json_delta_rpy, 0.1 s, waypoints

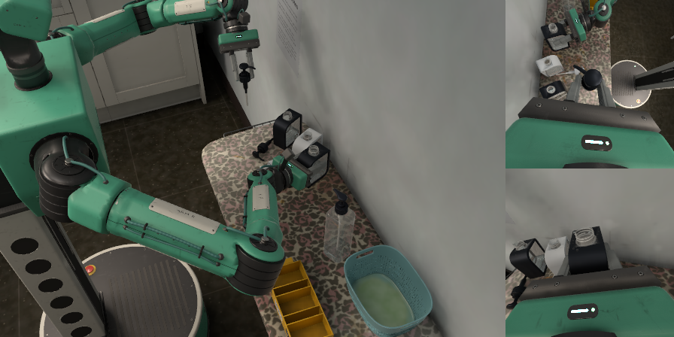R 689 -100 848, 91 36 -21, 37 -93 0, 50. L 567 125 1028, -10 -64 -76, -99 15 1, 31. Base. Camera 235 -1018 1882, 19 67 -72, 94 -34 -6

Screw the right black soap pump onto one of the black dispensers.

{"right": {"position": {"x": -77.1, "y": 50.4, "z": 2.3}, "rotation": {"roll": 0.2, "pitch": -0.2, "yaw": 3.4}, "grip": 0.36}, "left": {"position": {"x": 11.1, "y": -91.7, "z": -3.8}, "rotation": {"roll": 0.1, "pitch": -0.1, "yaw": 0.1}, "grip": 0.00}, "base": {"forward": -0.3, "left": 0.4, "turn_left": 0.0}}
